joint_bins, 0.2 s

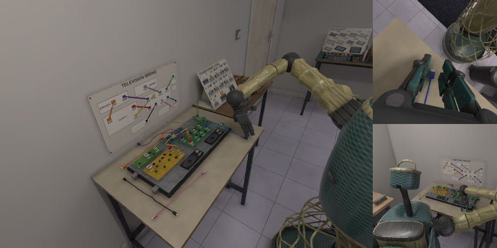R joints 127 75 49 129 113 96 -130, 448 -374 56, -42 -1 -91, -1 100 0, 27. Torso joints 518. Base. Camera 584 549 718, 20 -81 -55, -98 -20 -7

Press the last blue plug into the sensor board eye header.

126 131 126 132 118 122 128 62 128 128 128 128
